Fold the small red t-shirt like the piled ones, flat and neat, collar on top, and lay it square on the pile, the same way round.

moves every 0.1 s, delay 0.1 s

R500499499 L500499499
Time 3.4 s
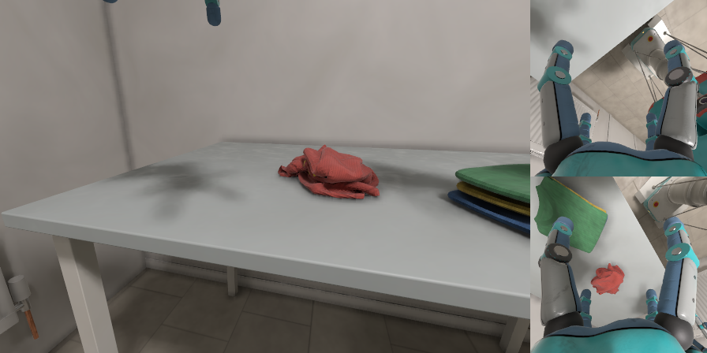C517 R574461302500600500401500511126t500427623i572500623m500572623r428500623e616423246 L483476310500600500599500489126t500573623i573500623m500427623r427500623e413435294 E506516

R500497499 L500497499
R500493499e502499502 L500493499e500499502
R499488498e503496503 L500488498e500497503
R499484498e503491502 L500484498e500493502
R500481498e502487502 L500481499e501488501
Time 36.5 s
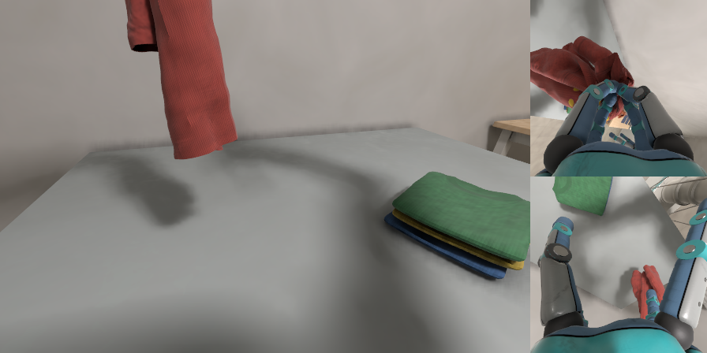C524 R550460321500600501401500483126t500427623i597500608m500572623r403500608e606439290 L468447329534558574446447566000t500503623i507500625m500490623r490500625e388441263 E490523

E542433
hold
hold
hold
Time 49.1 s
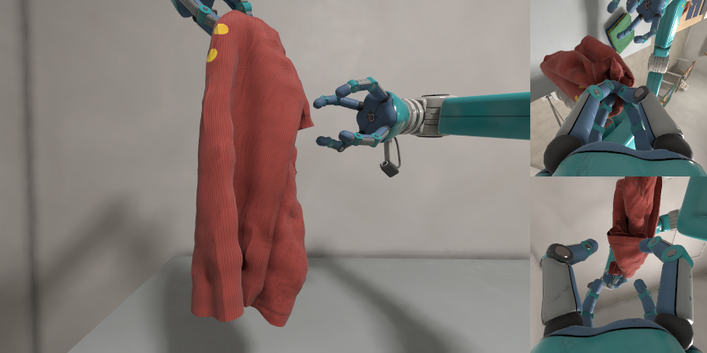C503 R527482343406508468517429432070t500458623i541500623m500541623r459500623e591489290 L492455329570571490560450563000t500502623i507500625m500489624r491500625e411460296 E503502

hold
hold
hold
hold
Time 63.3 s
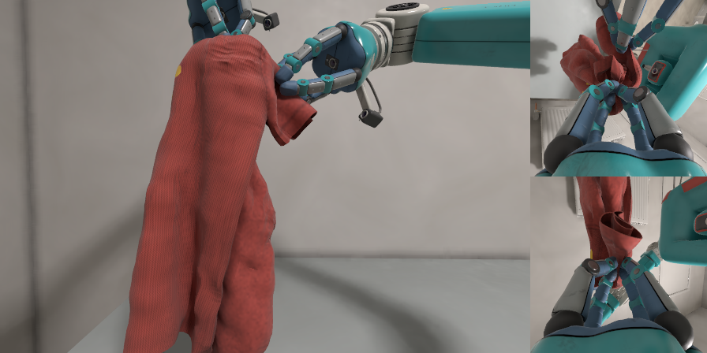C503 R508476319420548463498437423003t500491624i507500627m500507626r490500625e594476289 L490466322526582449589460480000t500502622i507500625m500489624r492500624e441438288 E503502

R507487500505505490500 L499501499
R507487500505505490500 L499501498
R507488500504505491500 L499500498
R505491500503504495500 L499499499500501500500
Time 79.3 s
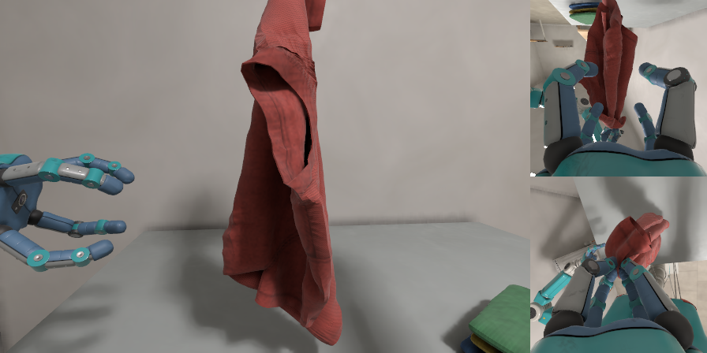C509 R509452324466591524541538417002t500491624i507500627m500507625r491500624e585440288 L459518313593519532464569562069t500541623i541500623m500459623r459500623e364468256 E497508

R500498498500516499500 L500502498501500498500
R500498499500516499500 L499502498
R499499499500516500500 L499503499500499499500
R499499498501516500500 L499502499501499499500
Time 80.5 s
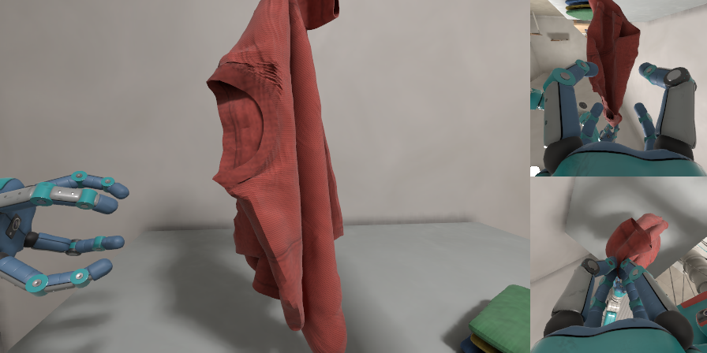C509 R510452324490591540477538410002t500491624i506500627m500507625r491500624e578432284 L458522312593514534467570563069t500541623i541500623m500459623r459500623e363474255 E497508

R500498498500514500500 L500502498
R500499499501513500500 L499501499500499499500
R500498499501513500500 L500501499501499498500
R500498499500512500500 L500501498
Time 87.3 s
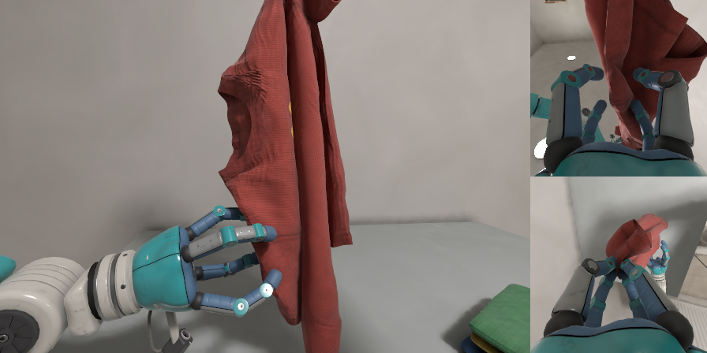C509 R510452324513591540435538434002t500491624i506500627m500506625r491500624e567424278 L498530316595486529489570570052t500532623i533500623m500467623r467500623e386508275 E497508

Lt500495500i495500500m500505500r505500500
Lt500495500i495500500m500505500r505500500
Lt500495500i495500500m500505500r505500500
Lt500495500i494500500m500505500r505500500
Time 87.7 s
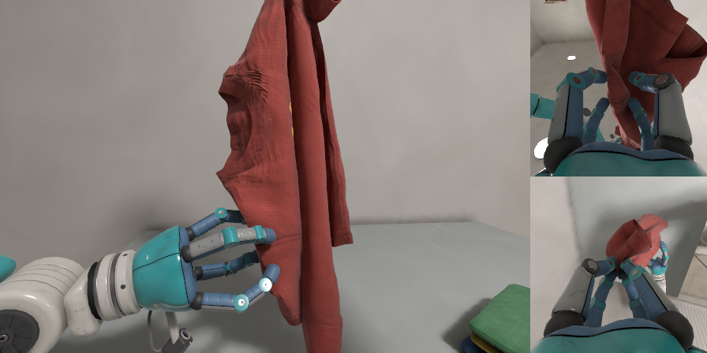C509 R510452324513591540435538434002t500491624i506500627m500506625r491500624e567424278 L498530316595486529489570570039t500525623i527500623m500473623r473500623e386508275 E497508

Lt500495500i494500500m500505500r505500500
Lt500495500i494500500m500505500r505500500
Lt500495500i494500500m500505500r505500500
Lt500495500i494500500m500505500r505500500
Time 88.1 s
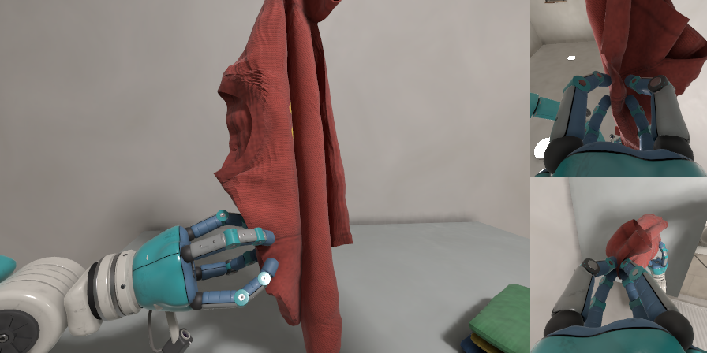C509 R510452324513591540435538434002t500491624i506500627m500506625r491500624e567424278 L498530316595486529489570570027t500519623i520500624m500479623r479500623e386508275 E497508

Lt500495500i494500500m500505500r505500500
Lt500495500i494500500m500505500r505500500
Lt500495500i494500500m500506500r506500500
Lt500495500i494500500m500506500r506500500
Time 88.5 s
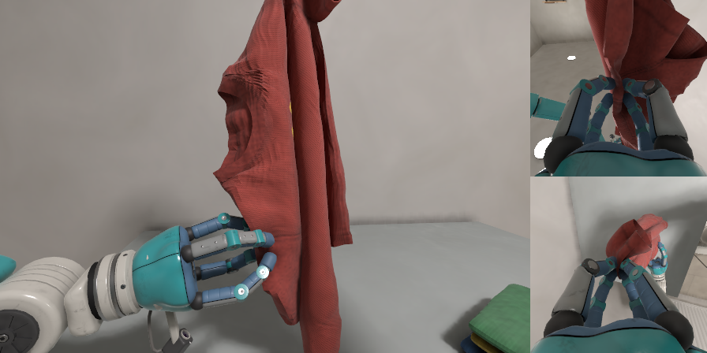C509 R510452324513591540435538434002t500491624i506500627m500506625r491500624e567424278 L498530316595486529489570570015t500513623i514500624m500484623r485500623e386508275 E497508

Lt500495500i493500500m500506500r506500500
Lt500495499i493500499m500506499r506500499
Lt500494499i492500499m500506499r506500499
Lt500493499i490500500m500507499r507500499
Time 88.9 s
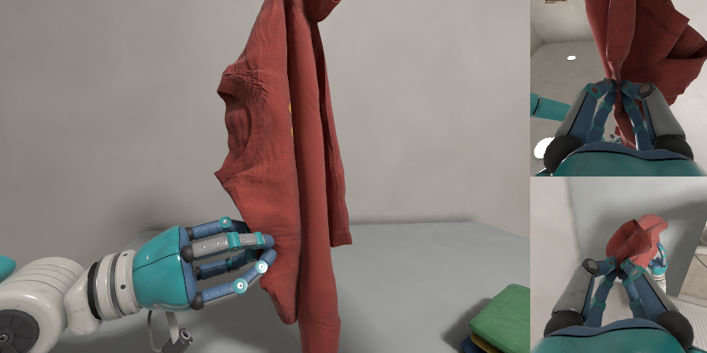C509 R510452324513591540435538434002t500491624i506500627m500506625r491500624e567424278 L498530316595486529489570570007t500509624i510500625m500489624r490500624e386508275 E497508

Lt500494499i496500498m500507499r507500499
Lt500497498m500509500r510500500
Lt500492496i488500495m500510497r509500496
Lt500481489i468500485m500525483r525500483
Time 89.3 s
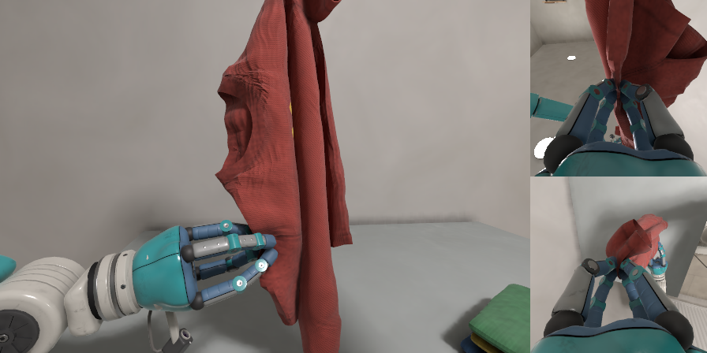C509 R510452324513591540435538434002t500491624i506500627m500506625r491500624e567424278 L498530316595486529489570570005t500509625i510500627m500490626r490500627e386508275 E497508

Lt500472480i455500469m500537466r537500466
Lt500468474i450500456m500541458r542500458
Lr541500459
Li451500455m500540460
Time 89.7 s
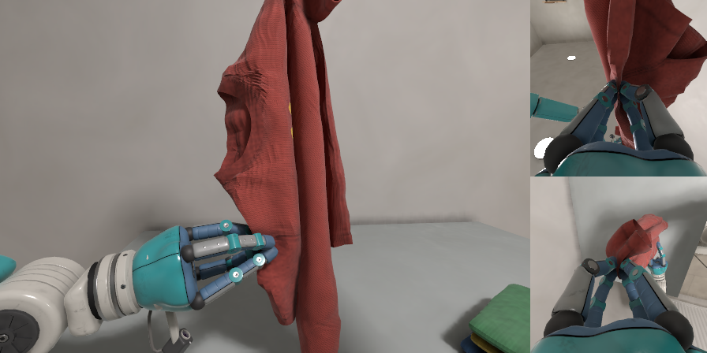C509 R510452324513591540435538434002t500491624i506500627m500506625r491500624e567424278 L498530316595486529489570570002t500507625i507500628m500491625r492500625e386508275 E497508

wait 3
R502498500 L497497500500500502500
R504497501500500501500 L495496501500500503500
R505497501499500502500 L493494501500500504500
R505497501499500502500 L493493501500501505500e494483502
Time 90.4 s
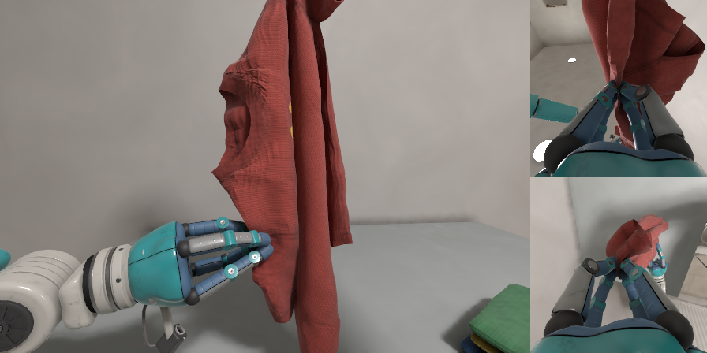C509 R511451324512591540435537434002t500491624i506500627m500507625r491500624e568424278 L497529316595489529487570570002t500507625i507500628m500491625r492500625e385507275 E497508

R506497502500500502500 L491492501500500506500e493481501
R507497502500500502500 L490492502500500506500
R508497502499500502500 L489491502500500507500
R508498502499499502500 L489490503500500507500
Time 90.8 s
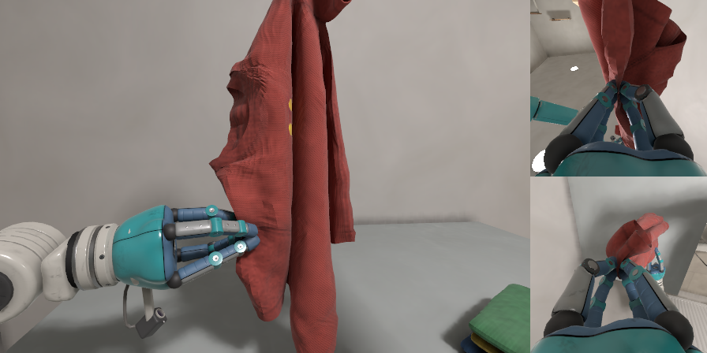C509 R513451325509592539434535433002t500491624i506500627m500507625r491500624e571425279 L493527317596496529482569570002t500507625i507500628m500491625r491500625e382499275 E497508

R508498502499499503500 L488489503500501508500
R508498502499499503500 L488488503500501508500
R509498503499500503500 L487487503500500509500
R509499503499500503500 L487487503500500509500
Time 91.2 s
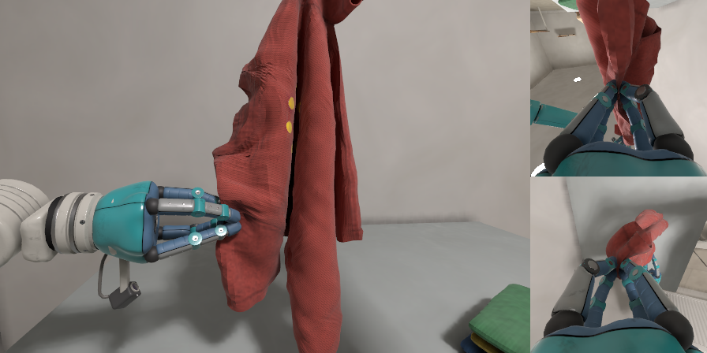C509 R517450327505593537434531431002t500491624i506500627m500506625r491500624e575426279 L488522319596509528473566570002t500507625i507500628m500491625r491500626e378488274 E497508

R509499503499499503500 L486485504500500509500
R510499504498499503500 L487484503500500510500
R509500504498499503500 L487484503500500511500
R509500503499500503500 L486484504500501510500
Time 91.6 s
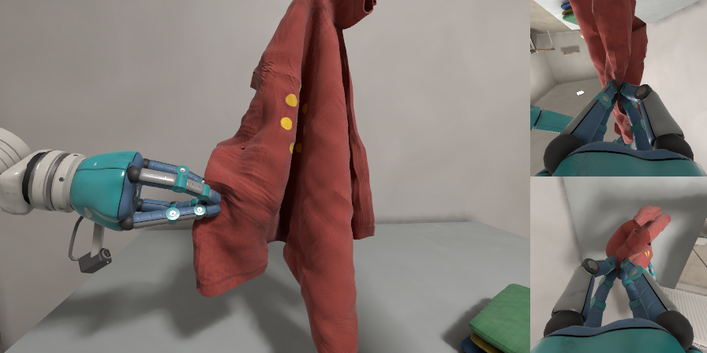C509 R520451328501593536434527430002t500491624i506500627m500507625r491500624e579427280 L482518321594520528465562570002t500507625i507500628m500491625r491500626e377474273 E497508

R509500503499499503500 L486483505500501510500
R509501503499499504500 L487482505500500511500
R509501503499499504500 L487481504500500511500t500469475
R509501503498499503500 L487481504500500511500
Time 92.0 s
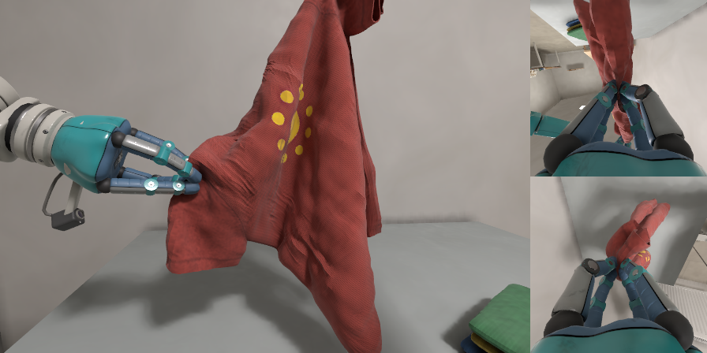C509 R524452331495594534433522429002t500491624i506500627m500507625r491500624e584429280 L476510323589537528455555570002t500507624i507500628m500491625r491500626e380454270 E497508

R508502504498499503500 L487480505500500511500
R507502504499500504500 L487480506500500512500
R508502504499500504500 L487479505499500512500e522463487
R508503503499499503500 L488479505499501511500e519469487
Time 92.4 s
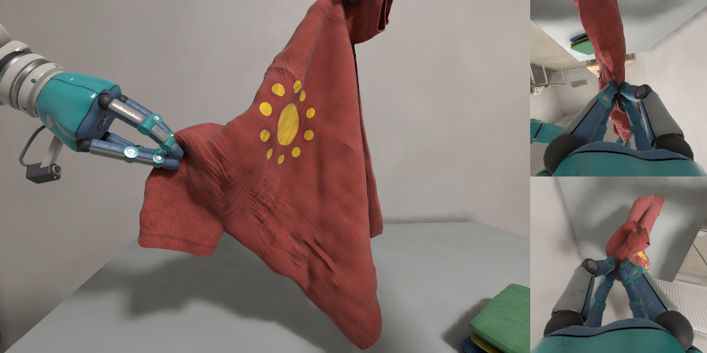C509 R528453333490594532433517428002t500491624i506500627m500507625r491500624e588431281 L470503325581551528447547570002t500506624i507500628m500491625r491500625e388436265 E497508

R506504503499499503500 L489479505500501511500e519473488
R505504503498499504500 L489478505500500511500e519475488
R506504503498499504500 L490478505500500511500e518478488
R505504503499499504500 L492478505500500511500e517482490
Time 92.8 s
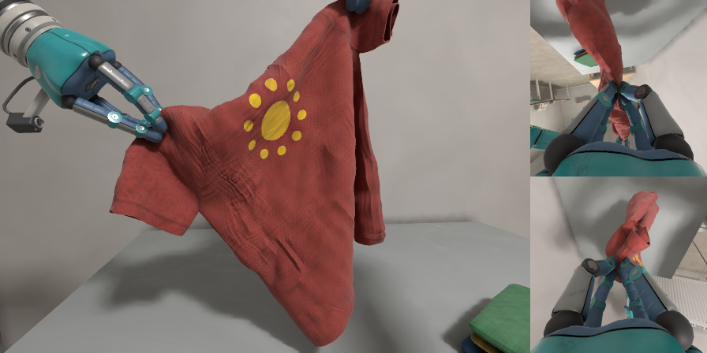C509 R530455334485594530434513426002t500491624i506500627m500507625r491500624e592434281 L465495328573562527441539570002t500506624i507500628m500491625r491500625e396424260 E497508

R504505503499499503500 L492479505500500511500e513486491
R504505503498500503500 L492479505500500511500e510489493
R503504503498500503500 L492479505500500510500e510491494
R502504502499499503500 L494479505500500510500e511492495
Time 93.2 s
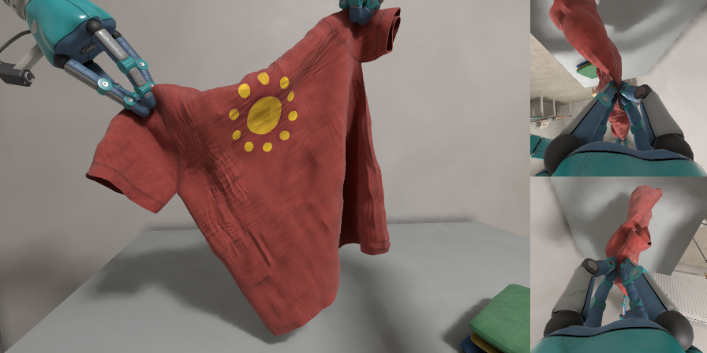C509 R532458336480594527434507425002t500491624i506500627m500507625r491500624e595436282 L461486330561575527435528570002t500506624i507500628m500491625r491500625e402417255 E497508

R502504502499499503500 L495480504500500510500e512493496
R502504502499499503500 L495480504500500509500e511493497
R501505502499499503500 L496481504499500508500e510495499
R500505502499500503500 L496482504500500508500e508497500
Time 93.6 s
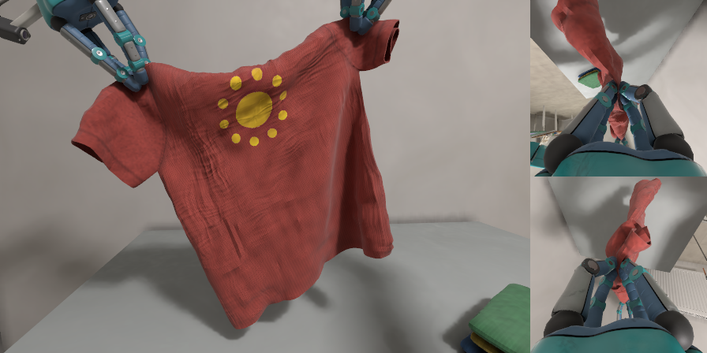C509 R533461337475593525435503424002t500491624i506500627m500507625r491500624e597439283 L458478333550583527431518570002t500506624i507500628m500491625r491500625e406414253 E497508

R500504502499500503500 L497483504500500508500e506498501
R500503501499499502500 L497484503500501508500e505499502
R500503501499499502500 L498485503500501507500e506499502
R499504501499500502500 L498486503500500507500e507499502
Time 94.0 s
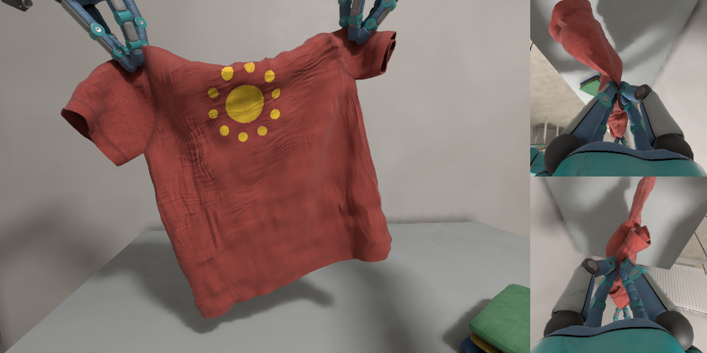C509 R533463339472593524436500423002t500491624i506500627m500507625r491500624e598441283 L456472334540588526430510571002t500506624i507500628m500491625r491500625e409413254 E497508

R499503501499500502500 L499487502500500506500e506499502
R499502500 L499488501500500505500e505500502
R499502500500500502500 L499489501500500504500e504501502
R499501500 L499491501500500504500e503501503
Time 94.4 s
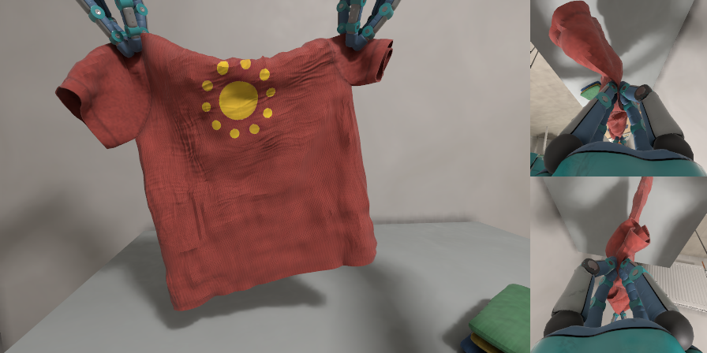C509 R532465339469592523436498423002t500491624i506500627m500507625r491500624e599442284 L456467336532591526429505571002t500506624i507500628m500491625r491500625e412412255 E497508

hold
L500497500
R500499499499499500500
hold
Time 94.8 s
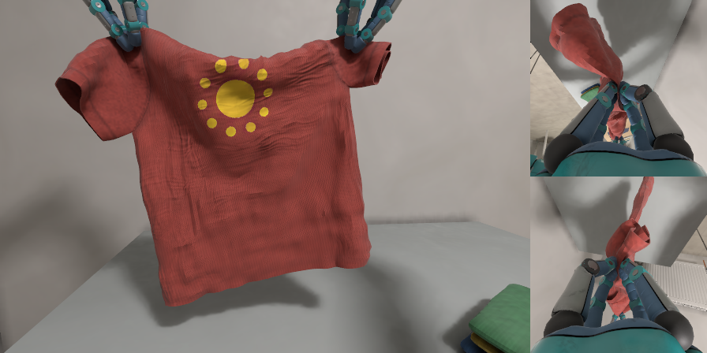C509 R532465340468592523436497423002t500491624i506500627m500507625r491500624e599443284 L455465336530592526429503570002t500506624i507500628m500491625r491500625e413413255 E497508

R500499499500500500500
hold
hold
hold
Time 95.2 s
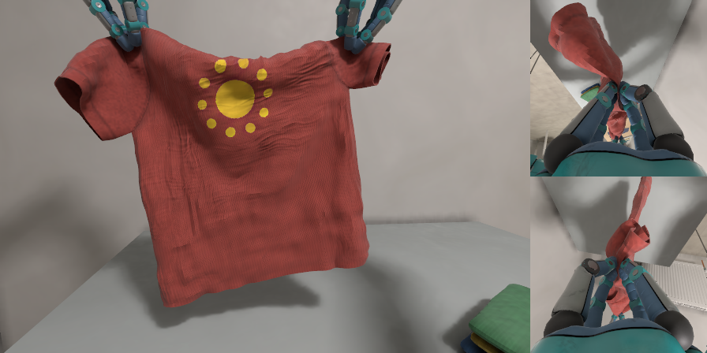C509 R532465340468592522436497423002t500491624i506500627m500507625r491500624e599443284 L455465336530592526429503571002t500506624i507500628m500491625r491500625e413413255 E497508

hold
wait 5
R500511502501500501500 L501499502503506501500
R499525505503500502500 L501499506507511503500e489508506
R499530508504500502500 L501499509508513503500e485511508
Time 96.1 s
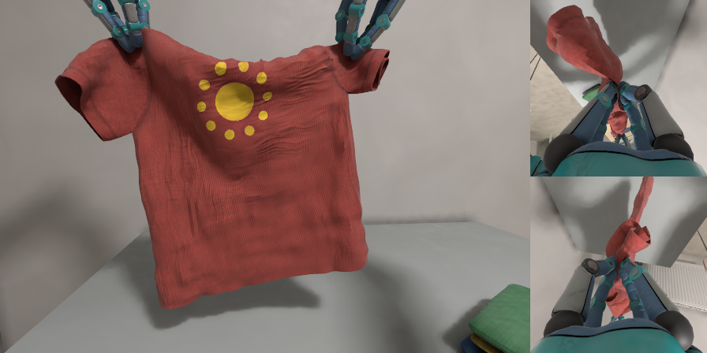C509 R532469341467592524437497423002t500491624i506500627m500507625r491500624e600444285 L456465337530591527433500575001t500506624i507500628m500492625r491500625e413413256 E497508

R498526510504500502500 L500499511508513503500e487511509
R498519511504499502500 L500499511509513503500e489512510
R499514512504499502500 L500499512509512503500e490513510
R499509515506500501500 L499499515509508502500
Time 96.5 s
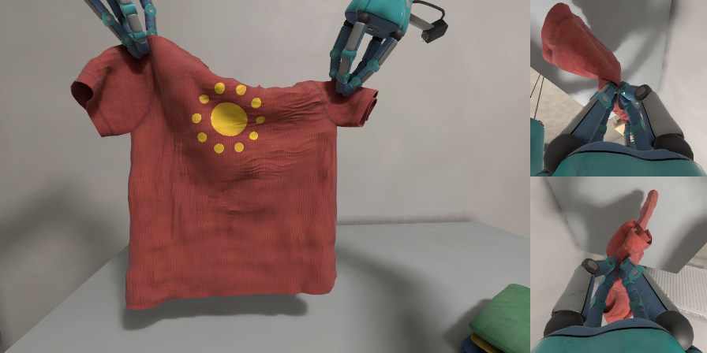C509 R531479346464589529437500422002t500491624i506500627m500507625r491500624e603450286 L456466342532589533449487585001t500506624i507500628m500492625r491500625e407418260 E497508

R499504518508500500500 L499499518509503501500
R499502521510500500500 L499500521510501500500
R499501524510500501500 L499500524510500500500
R499501527510500501500 L499501527510500501500r540500460
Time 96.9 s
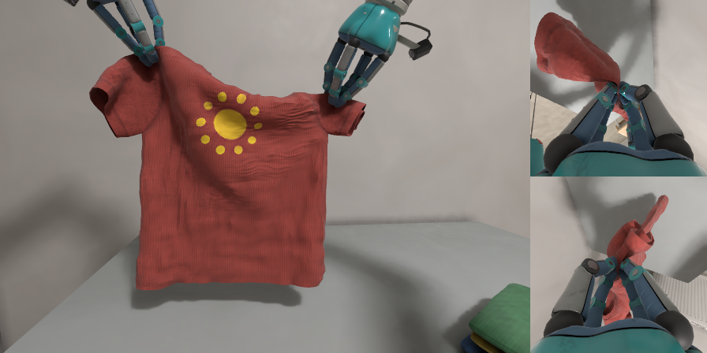C509 R530482355464585539437509423002t500491624i506500627m500507625r491500624e602452287 L455466352533584543453474585001t500506624i507500628m500492625r491500625e406421263 E497508

R498501529510500501500 L498502529510500501500
R499501530510501501500 L498501529510500500500
R498501529510501500500 L498501529510500500500
R498500528511500500500e491504505 L499501528510500501500
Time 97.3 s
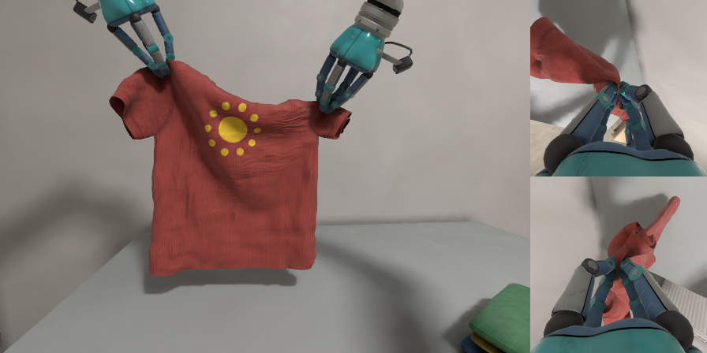C509 R530483366463579549437518425002t500491624i506500627m500506625r491500624e599455290 L455467363532578553454464581001t500506624i507500628m500492625r491500625e408425268 E497508

R498500527511500501500 L499501527510500501500
R499499524510500501500 L499501524511500500500
R499501521509500500500 L499501521510500500500
R499501518509500501500 L499501518508500501500
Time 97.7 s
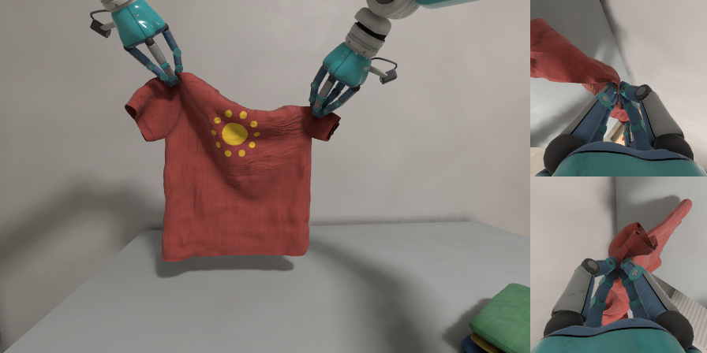C509 R529483380463569562437530428002t500491624i506500627m500506625r491500624e595458292 L454468377531569566454451574001t500506624i507500628m500492625r491500625e411430274 E497508

R499502516508500501500 L499501516507500501500
R500501515507500500500 L499502515507500500500
R499500515506500500500 L499502514507500500500
R499501514506500501500i456500457 L499501513507500500500
